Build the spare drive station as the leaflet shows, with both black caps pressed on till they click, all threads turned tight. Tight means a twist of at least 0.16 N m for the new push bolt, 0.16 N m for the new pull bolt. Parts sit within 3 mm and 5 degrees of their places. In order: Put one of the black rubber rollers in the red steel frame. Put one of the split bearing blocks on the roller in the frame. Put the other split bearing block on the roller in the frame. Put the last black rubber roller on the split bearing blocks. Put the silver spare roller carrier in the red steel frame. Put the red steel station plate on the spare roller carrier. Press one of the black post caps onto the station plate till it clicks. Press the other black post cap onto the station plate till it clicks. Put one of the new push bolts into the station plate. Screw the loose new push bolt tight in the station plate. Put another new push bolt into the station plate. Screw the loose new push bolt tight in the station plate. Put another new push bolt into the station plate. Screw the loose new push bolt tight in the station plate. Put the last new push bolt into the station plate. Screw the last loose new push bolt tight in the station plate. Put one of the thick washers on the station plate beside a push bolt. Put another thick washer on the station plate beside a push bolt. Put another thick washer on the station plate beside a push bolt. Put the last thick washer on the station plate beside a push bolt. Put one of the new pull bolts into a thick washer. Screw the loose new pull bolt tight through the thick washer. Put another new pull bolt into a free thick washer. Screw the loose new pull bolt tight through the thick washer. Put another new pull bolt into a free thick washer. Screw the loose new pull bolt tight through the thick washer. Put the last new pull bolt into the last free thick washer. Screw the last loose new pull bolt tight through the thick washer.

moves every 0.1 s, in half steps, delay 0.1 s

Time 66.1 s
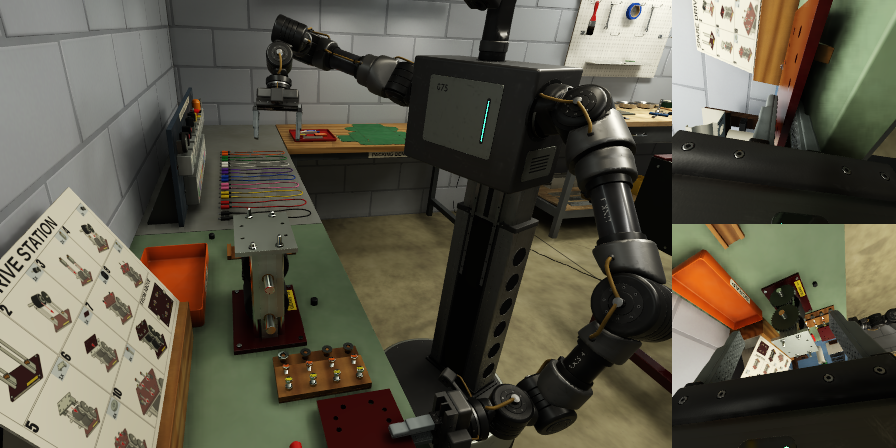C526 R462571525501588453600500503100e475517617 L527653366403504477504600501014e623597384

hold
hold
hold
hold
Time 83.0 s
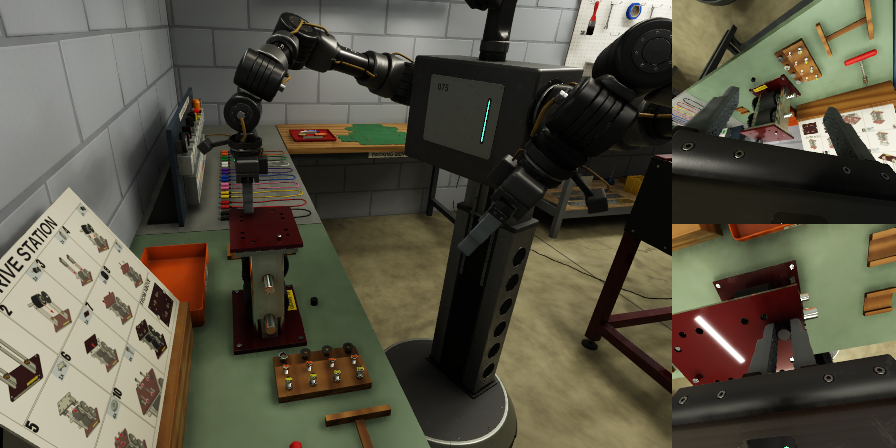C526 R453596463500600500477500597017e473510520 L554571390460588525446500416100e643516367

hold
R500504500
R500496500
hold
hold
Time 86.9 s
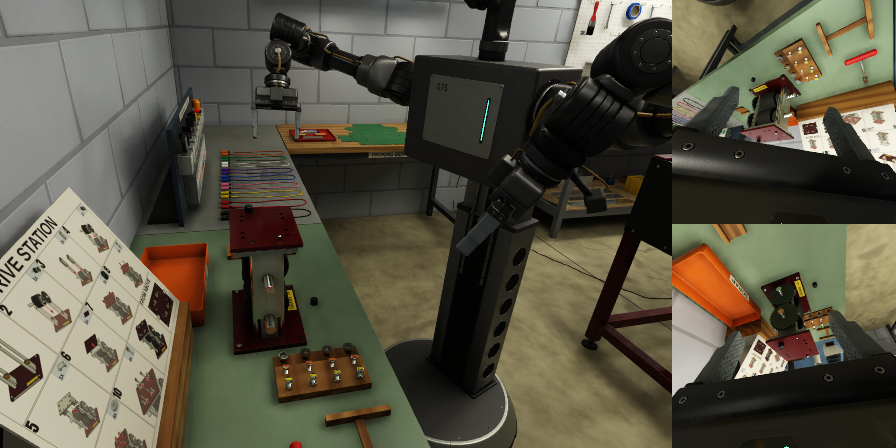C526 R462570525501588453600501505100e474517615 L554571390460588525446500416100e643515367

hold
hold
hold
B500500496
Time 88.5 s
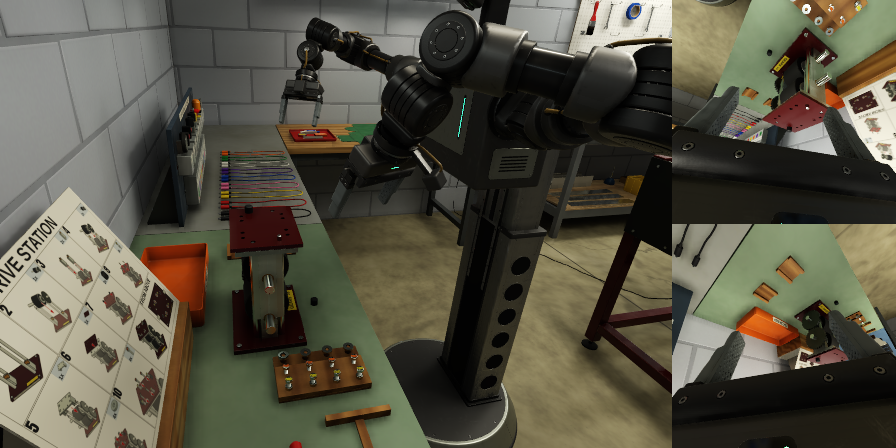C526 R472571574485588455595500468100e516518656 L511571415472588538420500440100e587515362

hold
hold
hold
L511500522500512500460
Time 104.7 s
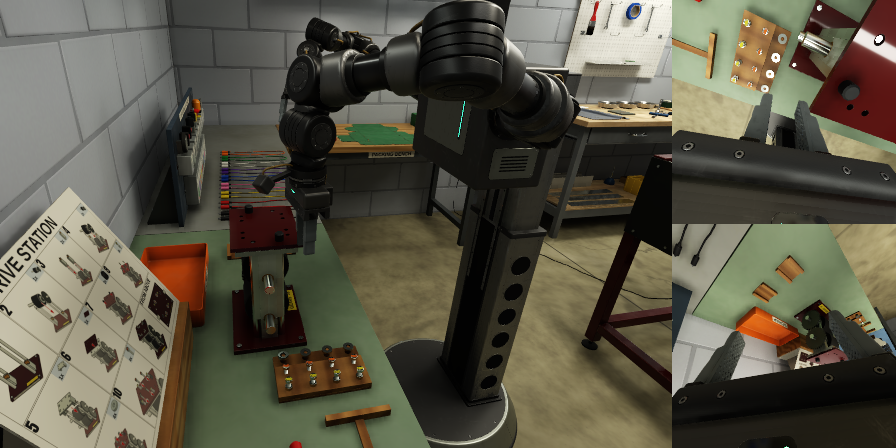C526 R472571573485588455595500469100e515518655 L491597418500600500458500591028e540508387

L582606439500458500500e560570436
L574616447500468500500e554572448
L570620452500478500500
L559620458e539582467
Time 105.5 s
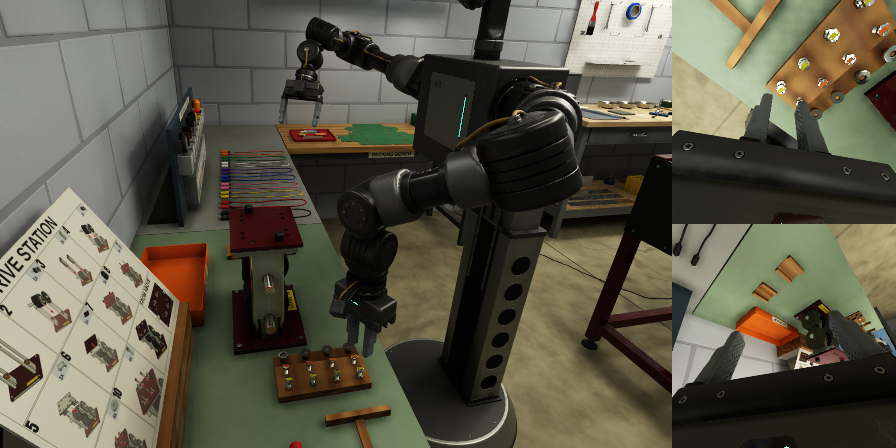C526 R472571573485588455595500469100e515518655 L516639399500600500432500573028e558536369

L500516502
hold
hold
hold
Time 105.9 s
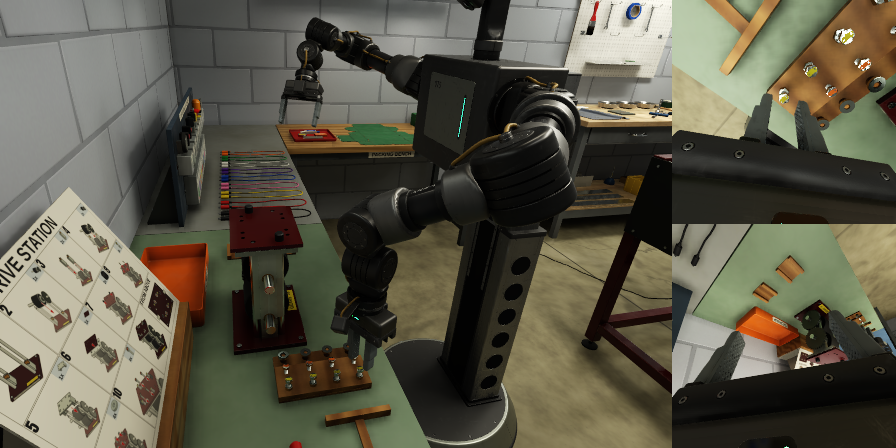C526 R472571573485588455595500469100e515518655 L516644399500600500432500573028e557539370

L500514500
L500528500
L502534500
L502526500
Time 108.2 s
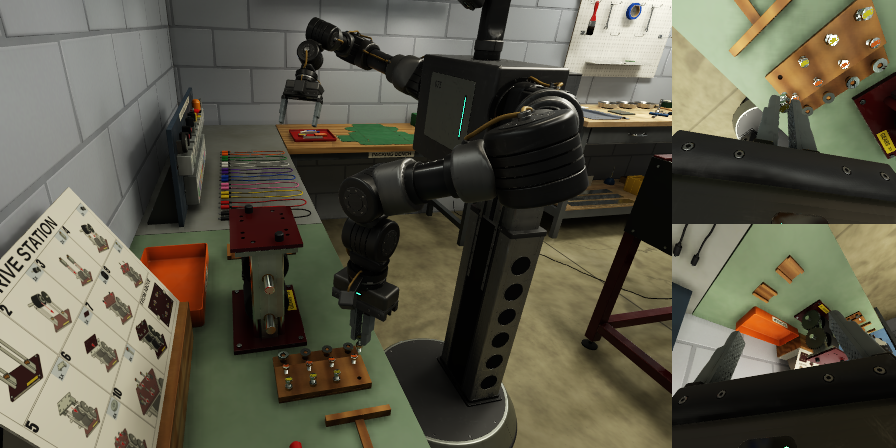C526 R472571573485588455595500469100e515518655 L515629401499600500418499558012e559533369

L458384569500414498500e451418540
L449394580500410500500e438408556
L445402588500406500500e434406568
L443410592500404498500e433424572
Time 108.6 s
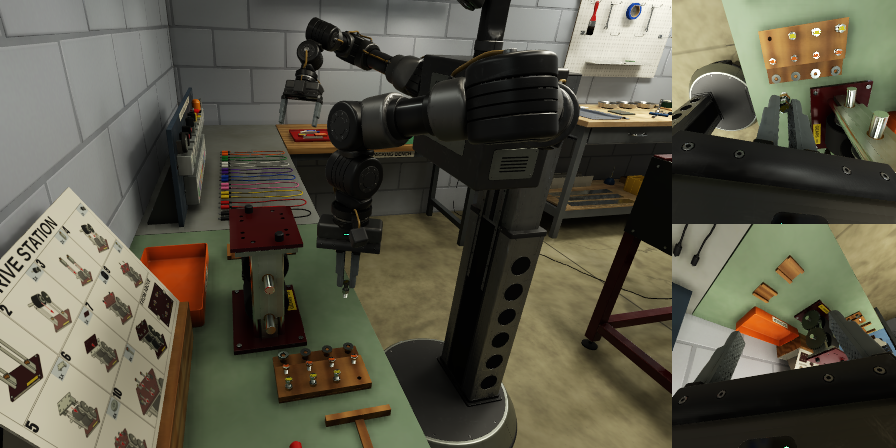C526 R472571573485588455595500469100e515518655 L507607414499600500400499505012e551518375

L439416596502400498500e437422582
L431420594502398500500e439434586
L423424593500394500500e441436596
L415430589500396500500e442448602
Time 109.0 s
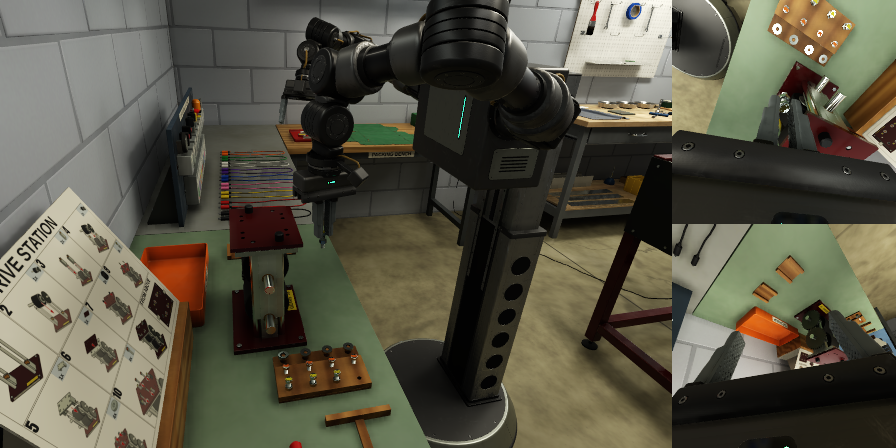C526 R472571573485588455595500469100e515518655 L494591432500600500418500443012e538503391

L405436585500396500500e442452614
L391448574500400500500e442470618
L380460566500402502500e438492622
L372478556500408502500e433520630
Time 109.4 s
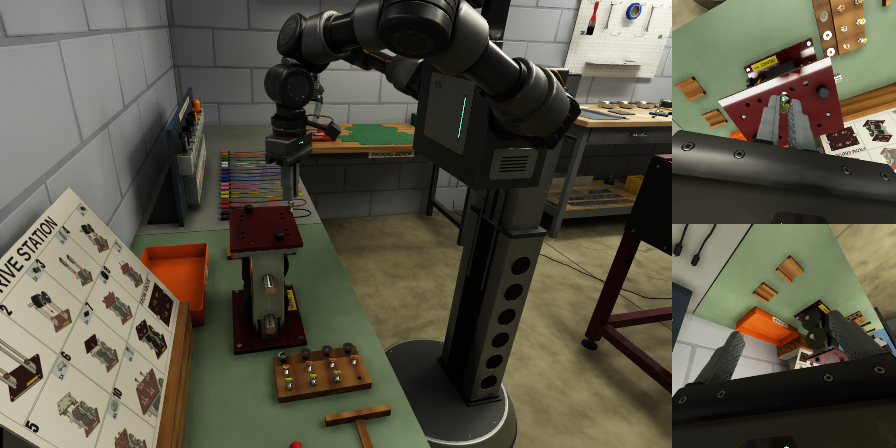C526 R472571573485588455595500469100e515518655 L476580448501600500471500404012e527494412

L374498546500414502500e433538640
L393522534500428502500
L421542525500444502500
L458554513500466502500
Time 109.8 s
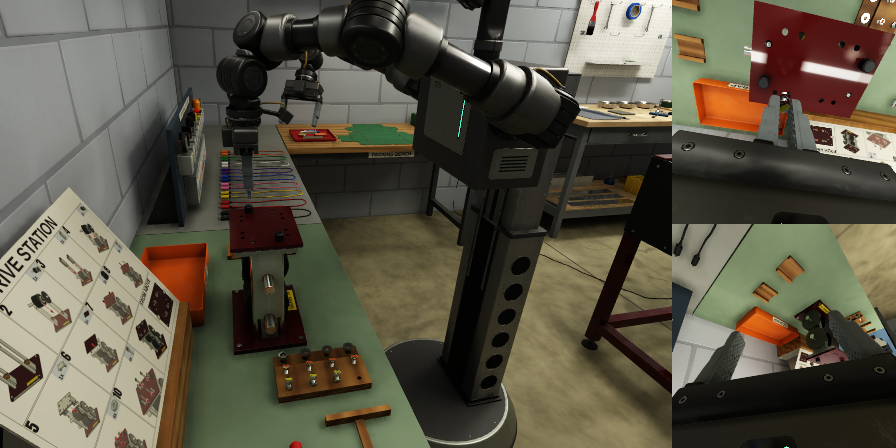C526 R472571573485588455595500469100e515518655 L456579456501600500519500402012e515500437

L484554501500484502500
L498538494
L502518496500500500500
L500502498
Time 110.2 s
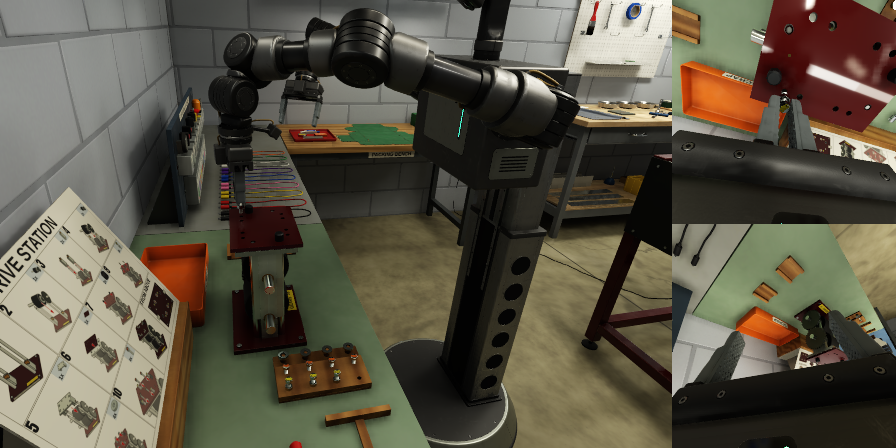C526 R472571573485588455595500469100e515518655 L450588458500600500534500406012e511509443

hold
hold
L502508500
L502516500
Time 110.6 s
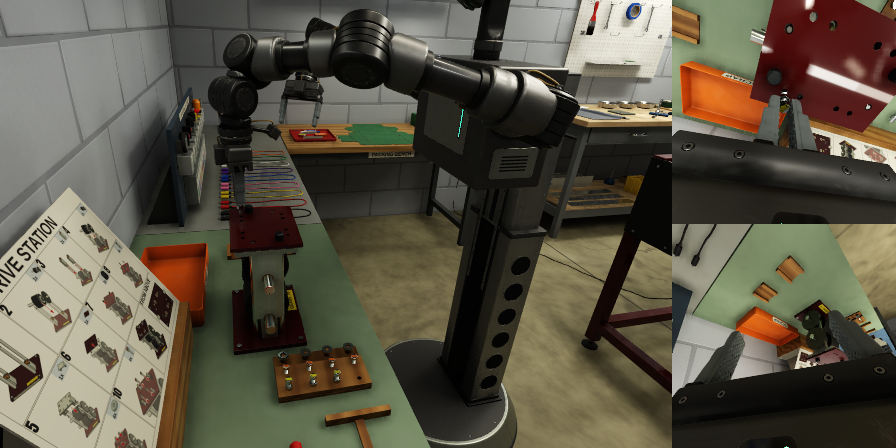C526 R472571573485588455595500469100e515518655 L450588458500600500534500406012e511509443

L502520500
L500516500
L500510500
hold
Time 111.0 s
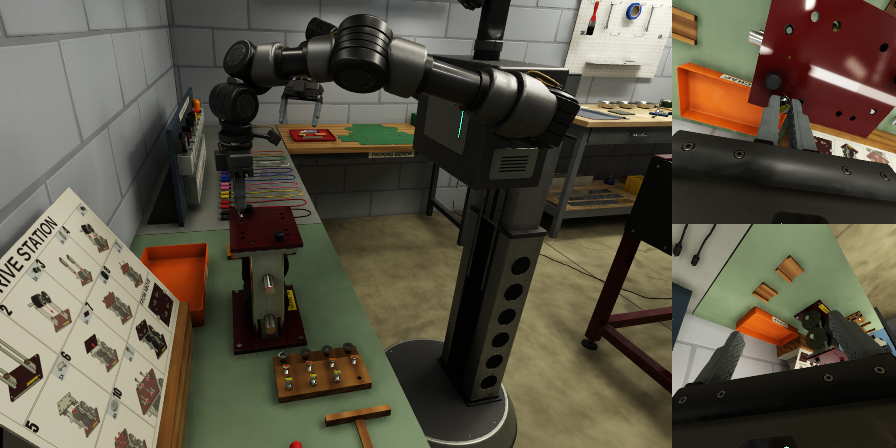C526 R472571573485588455595500469100e515518655 L450592458500600500534500406012e510511443

hold
L500502500500548500500
L500502500500598500500
L500502500500632500500
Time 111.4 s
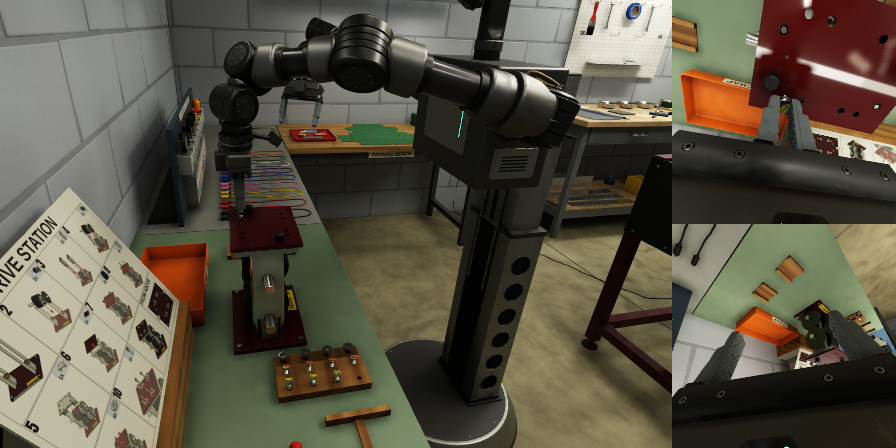C526 R472571573485588455595500469100e515518655 L450592458500600500518500402012e510511442

L500502500498636500500e504486504
L500502500498636500500e502494504
L500502500500634500500e500500502
L500502500500636500500e500502500
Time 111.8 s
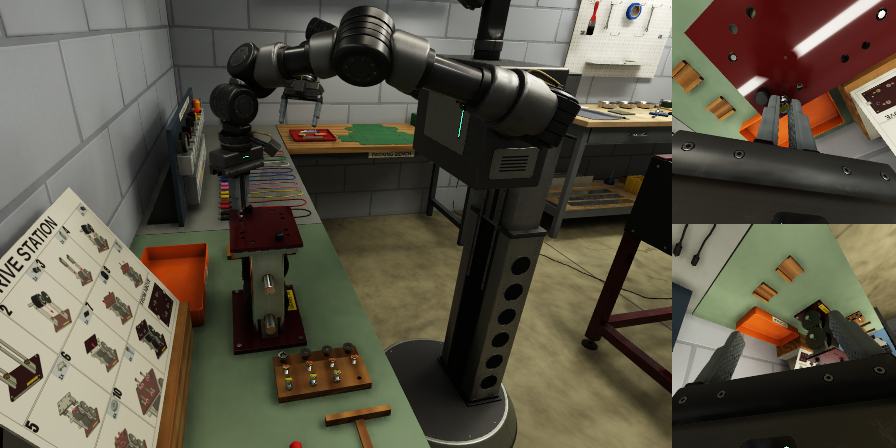C526 R472571573485588455595500469100e515518655 L450592458500600500435500424012e511508443

L500502500500634500500e500502500
L500502500500634500500e500502498
L500502500500634500500e498504500
L500502500500634500500e498502502
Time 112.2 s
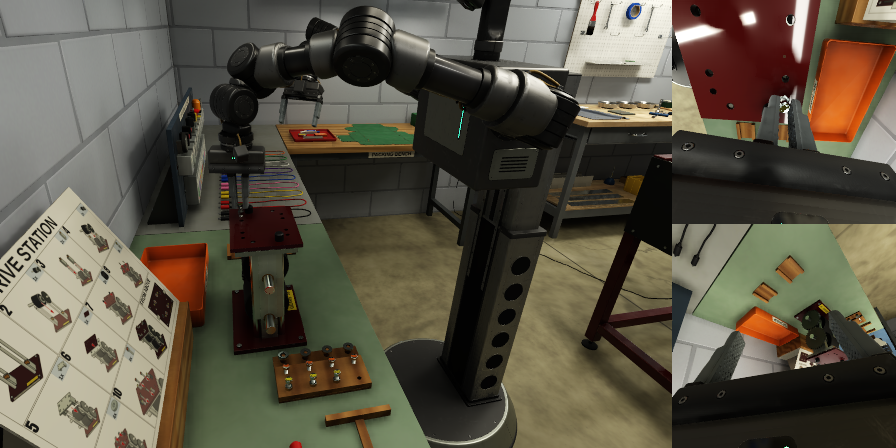C526 R472571573485588455595500469100e515518655 L450592458500600500400500492012e511508443

L500502500500636500500e498500504
L500502500500634500500e500500500
L500502500500634500500e500500500
L500502500500634500500e498502502
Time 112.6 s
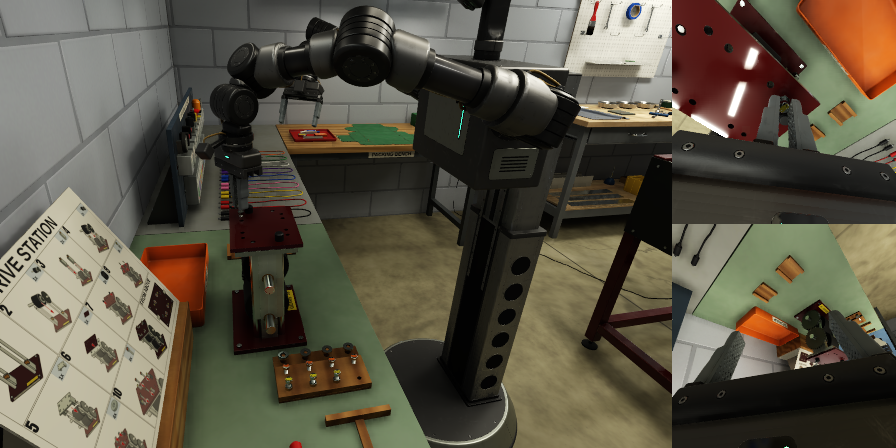C526 R472571573485588455595500469100e515518655 L450592458500600500439500579012e511508443

L500502500500634500500e498502502
L500502500500634500500e498502502
L500502500500634500500e500500500
L500502500500636500500e500502498
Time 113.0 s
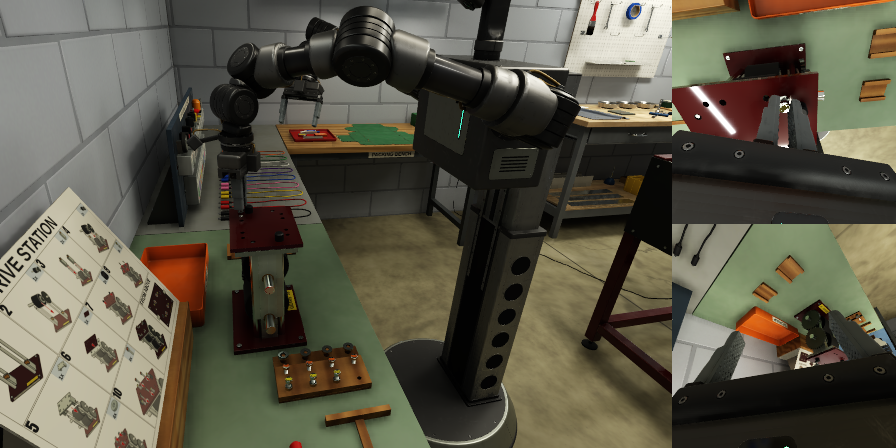C526 R472571573485588455595500469100e515518655 L450592458500600500510500599012e511508443

L500502500500634500500e498504500
L500502500500634500500e498500502
L500502500500636500500e500498500
L500502500500634500500e500498502
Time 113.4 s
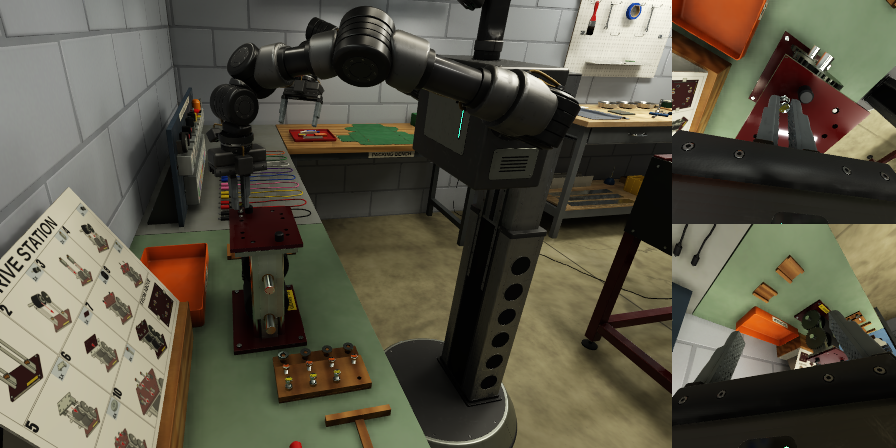C526 R472571573485588455595500469100e515518655 L450592458500600500589500545012e511508443

L500502500500626498510
L500502500500586498500
L500502500500540500500
L500498500
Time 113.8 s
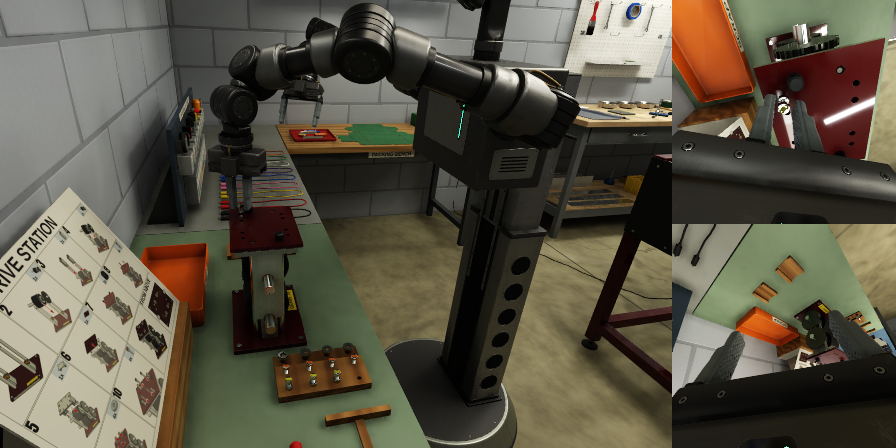C526 R472571573485588455595500469100e515518655 L450592458501600500597499477022e512507444

L500498498500492500500
L500496500500450500500
L500496500500404500500
L500496500500372500500
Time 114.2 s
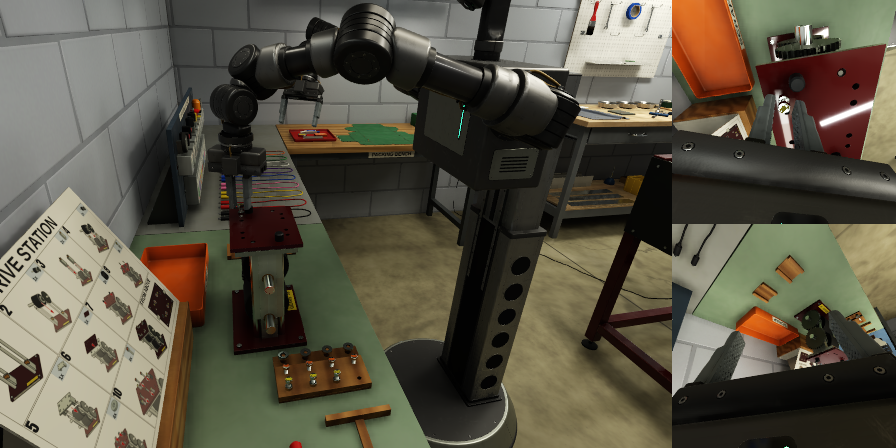C526 R472571573485588455595500469100e515518655 L450592458500600500599500485022e512507444

L500500500500366500500
L502502500500366500500e494520498
L502500500500366500500e498508498
L502498498500364500500e498502500
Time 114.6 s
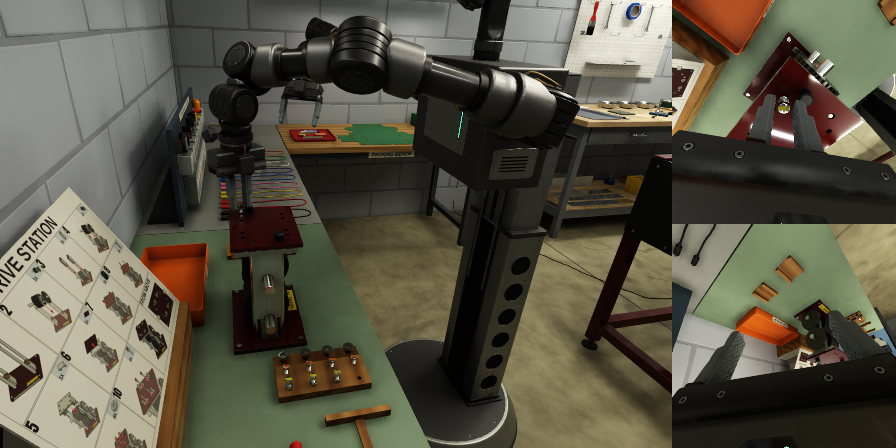C526 R472571573485588455595500469100e515518655 L450592458500600500569500572022e510512443

L500498500500366500500e500500500
L500500500500368500500e498502502
L500500500500366500500e498500504
L500500500498364500500e502498500
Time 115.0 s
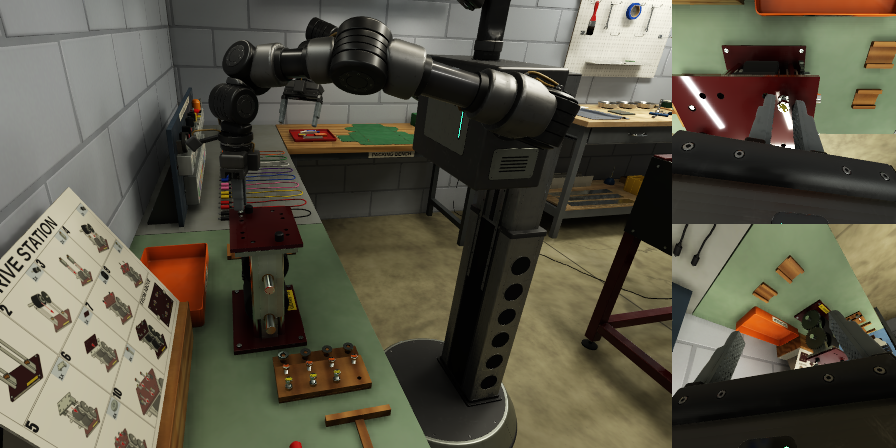C526 R472571573485588455595500469100e515518655 L450592458500600500488500599022e510512443

L500500500498364500500e502498500
L500500500500366500500e500500500
L500500500500366500500e502500496
L500500498500364500500e500498500
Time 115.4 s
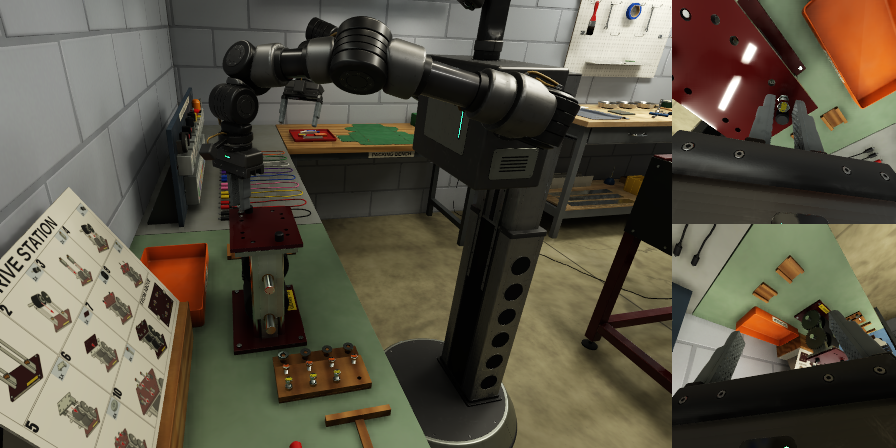C526 R472571573485588455595500469100e515518655 L450592458500600500422500563022e510512443

L502500498500366500500e500498498
L502498500500366500500e500500498
L502500500500366500500e500500500
L500500500500366500500e500500502
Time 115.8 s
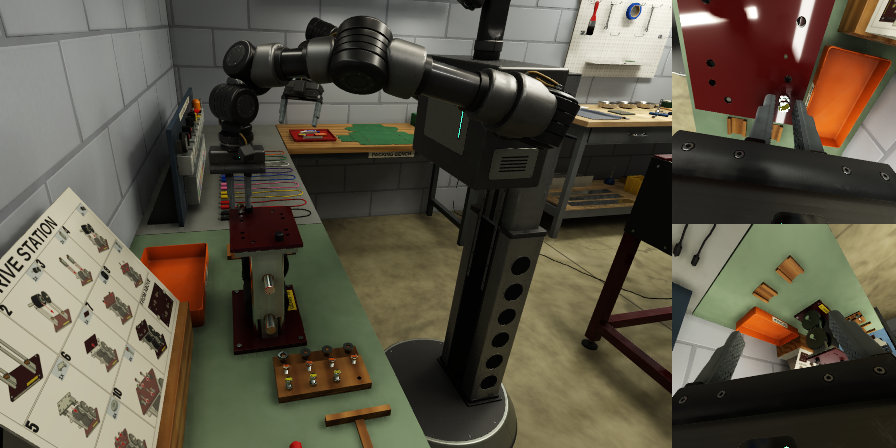C526 R472571573485588455595500469100e515518655 L450592458500600500405500469022e510512443

L500500500500364500500e500500500
L500498500500364500500e500498502
L500500500500364500500e500500500
L500500500500366500500e498504502
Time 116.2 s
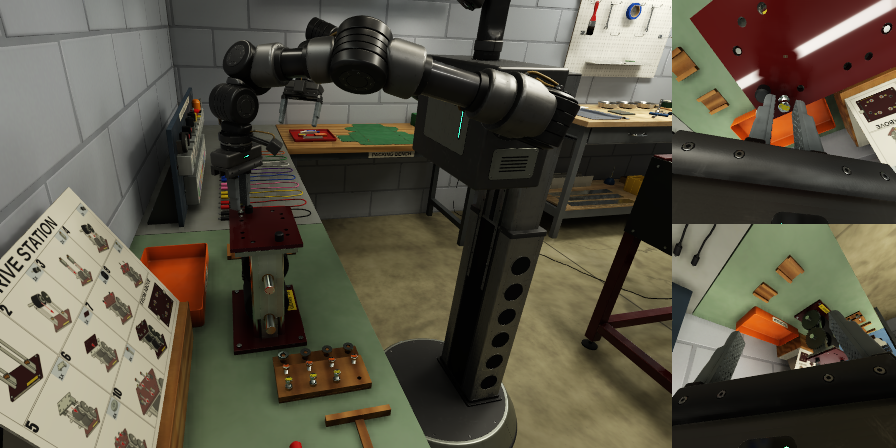C526 R472571573485588455595500469100e515518655 L450592458500600500465500406022e510512443

L502500500500374500500e498504500
L500500500500414500500
L500500500500462500486
L500500500500492500500
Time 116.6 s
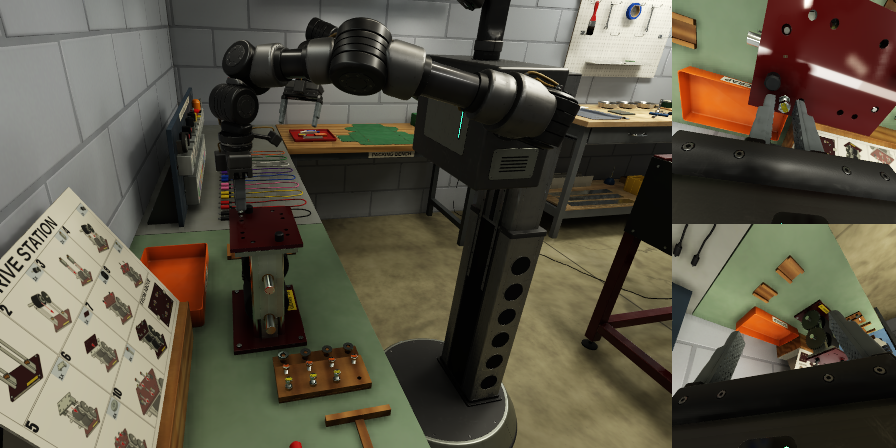C526 R472571573485588455595500469100e515518655 L450592458500600500533500406022e510512443

hold
hold
hold
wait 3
L500500500500548500500
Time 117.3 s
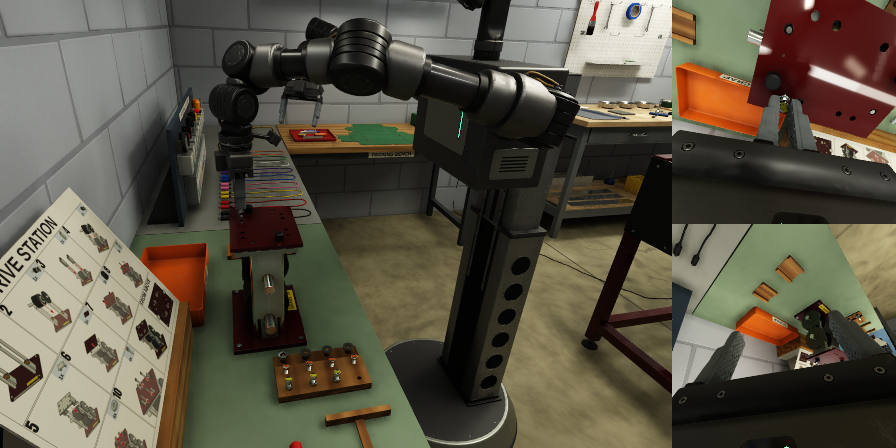C526 R472571573485588455595500469100e515518655 L450592458500600500534500406012e510513443

L500500500500598500500
L500500500500632500500
L500500500500634500500
L500500500500636500500e504486502
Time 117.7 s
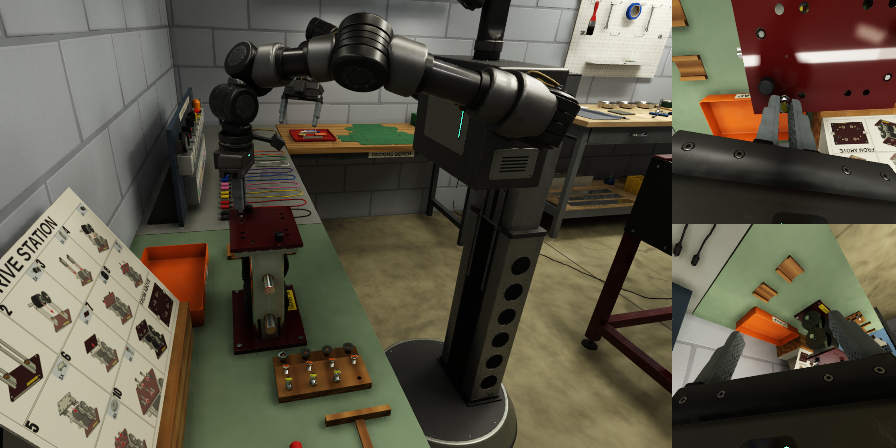C526 R472571573485588455595500469100e515518655 L450592458500600500485500401012e511510443

L500500500500634500500e500494504
L500500500500636500500e500500500
L500500500500634500500e500500500
L500500500500634500500e500502500
